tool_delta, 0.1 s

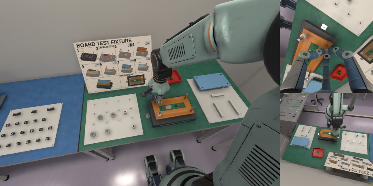R 84 523 324, 0 100 -1, -17 1 99, 9, tips 0 -12 146, 12 6 146, -11 6 146. Base. Head -10 56. Camera 643, 0 83 56, 100 0 0

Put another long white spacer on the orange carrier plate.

R500500512500500500491t500511494i485492490m515491491
